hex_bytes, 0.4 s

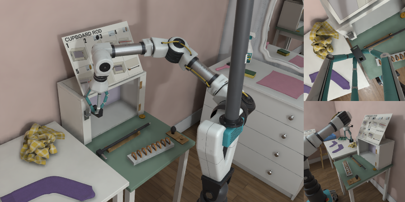R -217 854 1206, -17 97 16, 96 20 -19, 17, tips 0 -5 199, 28 17 202, -6 5 199. Base. Camera 1133, 4 54 84, 100 -7 0

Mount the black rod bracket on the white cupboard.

89970E83B800800800FC4800800800800800800800800800800800800
